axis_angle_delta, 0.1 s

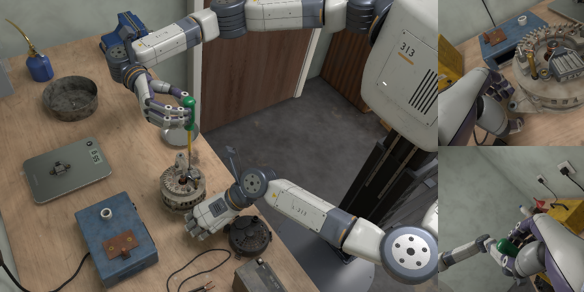R 562 -222 360, -70 72 -4, 71 70 5, 19, tips 16 33 123, 21 67 125, 4 67 124, -13 65 123, -28 64 109. L 578 -115 52, 0 -28 -96, -100 1 0, 44, tips 15 -17 124, 21 -76 125, 4 -76 125, -12 -76 122, -28 -79 109. Base. Camera 833 280 914, -38 -52 -77, -85 53 6

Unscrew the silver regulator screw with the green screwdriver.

right position: 0.0 0.1 -0.1; rotation: 0.00 0.00 1.00 10.5; gripper: 0.4; thumb: 0.1 2.5 -1.0; index: 0.0 -1.5 -0.4; middle: 0.0 -0.9 -0.3; ring: 0.0 -0.4 -0.1
left position: 0.0 0.0 0.0; gripper: 4.4; thumb: 0.0 0.0 0.0; middle: 0.0 -0.1 0.0; ring: 0.0 0.0 0.0; little: 0.0 0.0 0.0
base: 0.0 0.0 0.0
